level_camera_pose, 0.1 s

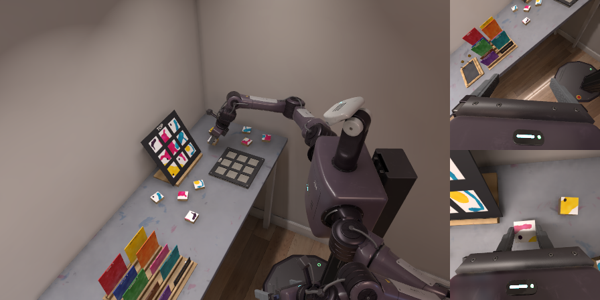R -91 1111 1278, -39 90 18, 42 1 91, 45. L 121 893 385, -47 73 49, 87 32 37, 110. Base. Camera 1180, -2 68 73, 100 3 0
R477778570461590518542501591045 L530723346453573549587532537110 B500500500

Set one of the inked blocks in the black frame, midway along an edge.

R483774561465590524557501582035
